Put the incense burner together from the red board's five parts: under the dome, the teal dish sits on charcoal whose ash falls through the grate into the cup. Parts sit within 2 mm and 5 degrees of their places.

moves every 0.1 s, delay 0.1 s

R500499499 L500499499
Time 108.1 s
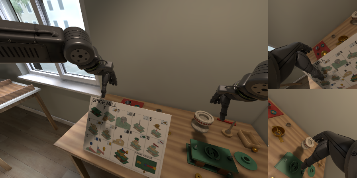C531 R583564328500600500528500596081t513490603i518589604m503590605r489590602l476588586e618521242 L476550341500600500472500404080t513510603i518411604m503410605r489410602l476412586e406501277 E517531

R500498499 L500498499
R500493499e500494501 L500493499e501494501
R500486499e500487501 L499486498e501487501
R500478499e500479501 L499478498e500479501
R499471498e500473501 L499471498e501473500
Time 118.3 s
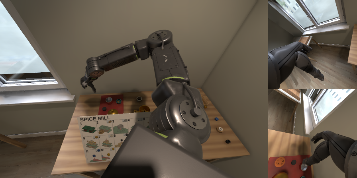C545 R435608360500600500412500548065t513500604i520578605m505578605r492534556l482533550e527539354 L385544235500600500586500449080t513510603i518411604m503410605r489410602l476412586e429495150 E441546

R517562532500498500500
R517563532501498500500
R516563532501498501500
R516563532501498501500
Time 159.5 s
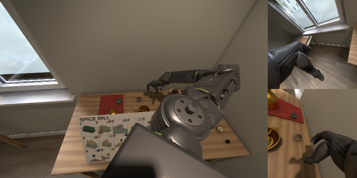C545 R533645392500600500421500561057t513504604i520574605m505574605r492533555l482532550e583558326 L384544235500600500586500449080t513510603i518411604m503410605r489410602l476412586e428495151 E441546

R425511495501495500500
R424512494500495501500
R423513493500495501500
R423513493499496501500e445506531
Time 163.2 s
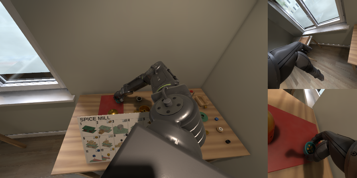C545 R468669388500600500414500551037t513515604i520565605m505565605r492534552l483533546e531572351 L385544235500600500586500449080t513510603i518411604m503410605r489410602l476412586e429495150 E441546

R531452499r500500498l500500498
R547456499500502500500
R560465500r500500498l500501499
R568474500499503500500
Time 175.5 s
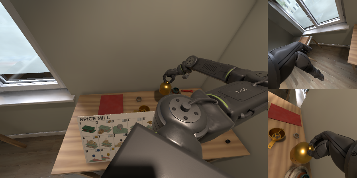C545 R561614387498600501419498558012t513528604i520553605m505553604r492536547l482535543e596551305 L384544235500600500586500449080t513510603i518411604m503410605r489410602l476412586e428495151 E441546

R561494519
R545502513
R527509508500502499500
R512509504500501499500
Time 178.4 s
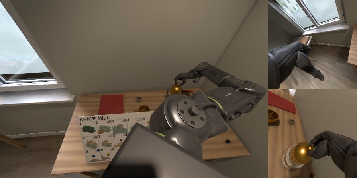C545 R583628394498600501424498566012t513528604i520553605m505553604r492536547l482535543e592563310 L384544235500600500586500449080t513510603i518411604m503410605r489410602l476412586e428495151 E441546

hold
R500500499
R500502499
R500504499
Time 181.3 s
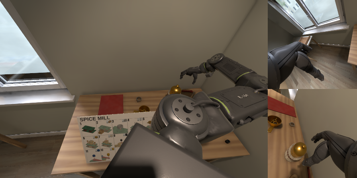C545 R591611387498600502425498566070t512498604i520581606m506580605r492534555l481533548e597555302 L384545235500600500586500449080t513510603i518411604m503410605r489410602l476412586e428495151 E441546

Rl500500501
Rl500500501
hold
hold
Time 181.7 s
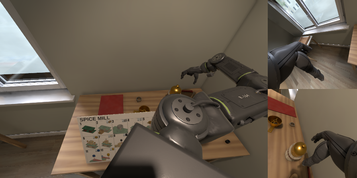C545 R592611387498600501425498566070t512498604i520581606m506580605r492534555l482533550e597555302 L384545235500600500586500449080t513510603i518411604m503410605r489410602l476412586e428495151 E441546

hold
hold
hold
hold
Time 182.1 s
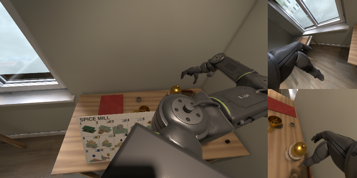C545 R592611387498600501425498566070t512498604i520581606m506580605r492534555l482533550e597555302 L384545235500600500586500449080t513510603i518411604m503410605r489410602l476412586e428495151 E441546

done
